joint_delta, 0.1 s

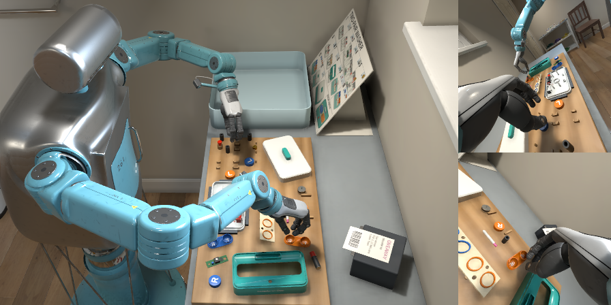R joints 108 35 -116 99 58 -50 70, 587 -146 100, -1 0 -100, 98 18 -1, 4, tips 15 38 124, 24 57 125, 6 56 125. L joints 43 67 -38 120 99 -54 -28, 422 196 131, 0 -25 -97, -42 88 -23, 30, tips 15 -24 124, 23 -69 125, 6 -69 125. Torso joints 268. Base. Camera 513 -891 1067, -7 73 -68, 100 5 -5

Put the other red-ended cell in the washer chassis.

R490510502389593580326501t500500500i500500500m500500500 L500500500500500500500501t500500500i500500499m500500500 B500500500
